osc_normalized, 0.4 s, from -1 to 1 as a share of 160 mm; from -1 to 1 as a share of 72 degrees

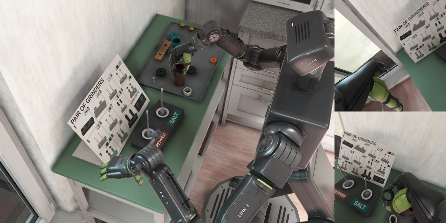R 489 -173 995, 0 37 -93, 100 -2 -1, 20, tips 16 23 124, 16 69 125, 7 45 62, -10 43 56, -22 42 51. L 475 369 1024, 0 0 -100, -100 0 0, 96, tips 15 12 123, 21 -106 124, 4 -106 125, -13 -107 122, -28 -104 102. Base. Camera 135 848 2085, 23 -58 -78, -93 -36 0

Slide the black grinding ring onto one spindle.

[0.098, 0.550, 0.185, -0.001, 0.006, 0.133, 0.91, 0.000, 0.000, 0.000, 0.000, 0.000, 0.000, 0.000, 0.000, 0.000, 0.000, 0.000, 0.000, 0.000, 0.000, 0.000, 0.002, 0.003, -0.002, 0.000, 0.000, 0.000, -1.00, 0.000, 0.000, 0.000, 0.000, 0.000, 0.000, 0.000, 0.000, 0.000, 0.000, 0.000, 0.000, 0.000, 0.000, 0.000, 0.000, 0.000, 0.000]
